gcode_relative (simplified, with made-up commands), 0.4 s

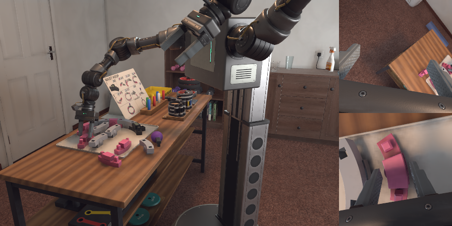R 617 -312 54, 21 27 -94, 78 -63 0, 46. L 420 376 522, 73 -16 -66, -3 -98 21, 110. Base. Camera 698 1062 597, -35 -88 -31, -93 37 0

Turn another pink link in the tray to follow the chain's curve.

T1 G91 G1 X-0.8 Y-0.6 Z-0.4 A0.0 B0.0 C0.0 S6.0
